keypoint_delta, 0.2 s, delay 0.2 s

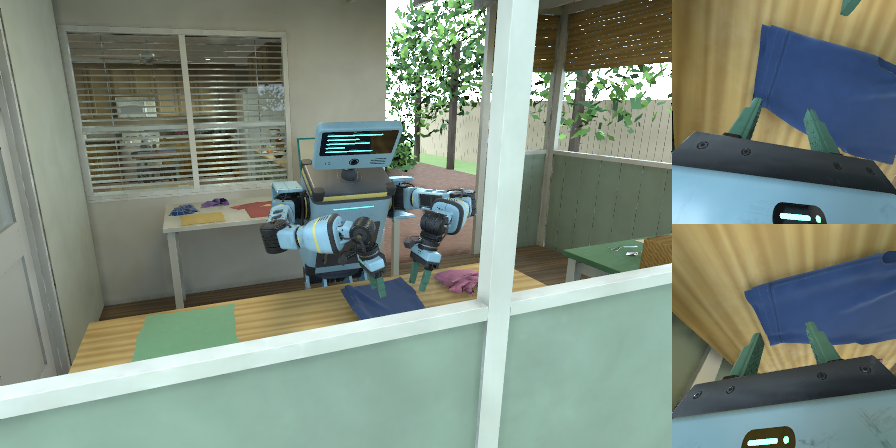R 125 578 1312, 24 97 8, -30 0 95, 60. L 256 576 1347, -24 97 -8, -30 0 95, 60. Base. Camera 1547, 0 26 96, 100 2 0

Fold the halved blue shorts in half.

R500500500501500501501500501 L501500500 B517475533
